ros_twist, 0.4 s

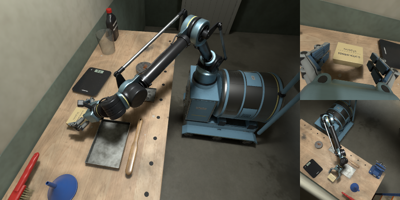R 952 677 70, 83 -9 -55, -11 -99 0, 120. Camera 528 1043 735, 11 -60 -79, -99 -16 -2

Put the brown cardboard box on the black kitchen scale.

twist: {linear: {x: 0.035, y: -0.004, z: -0.074}, angular: {x: 0.00, y: 0.00, z: 0.00}}
gripper: {position: 0.120}
